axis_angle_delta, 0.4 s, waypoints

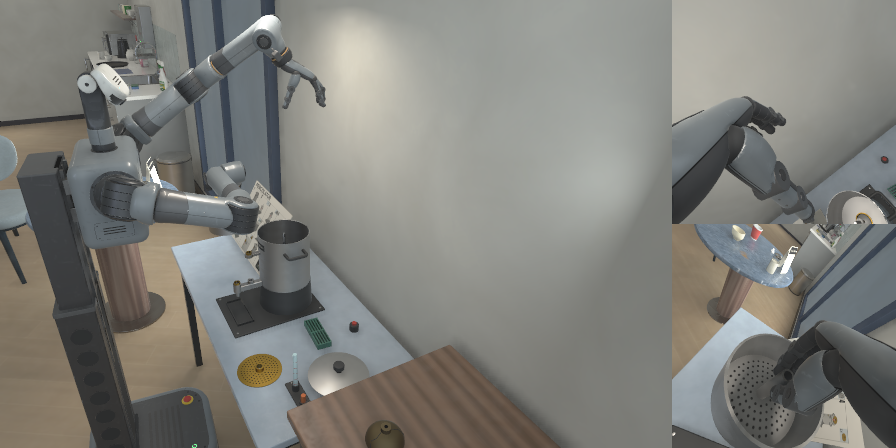R 395 200 341, -1 0 -100, -4 100 0, 8, tips 17 31 123, 25 59 125, 6 53 124, -13 42 57. L 632 -24 779, 0 0 -100, -100 0 0, 96, tips 17 13 122, 29 -106 123, 6 -107 125, -18 -107 121. Base. Camera 174 -1391 1115, 34 82 -46, 93 -38 2

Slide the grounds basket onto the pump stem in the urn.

right position: 8.7 -8.1 8.7; rotation: 0.00 0.00 1.00 11.7; gripper: 0.0; thumb: 0.1 1.3 -0.4; index: -0.1 -0.9 -0.3; middle: 0.0 -0.5 -0.2; ring: 0.0 0.0 0.0
left position: 0.0 0.0 0.0
base: 0.0 0.0 0.0
